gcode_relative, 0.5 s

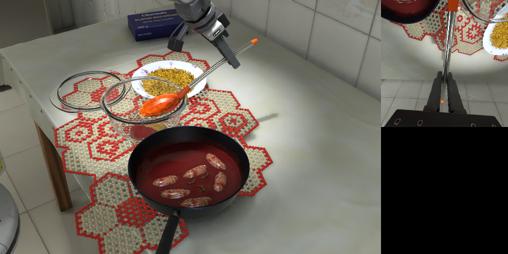R 530 472 198, 44 34 -83, -62 79 0, 11. Camera 601 -445 718, -14 77 -62, 98 18 0

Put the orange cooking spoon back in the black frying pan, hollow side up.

G91 G1 X26.5 Y-56.9 Z-54.6 A-2.4 B2.9 C0.0 S0.0
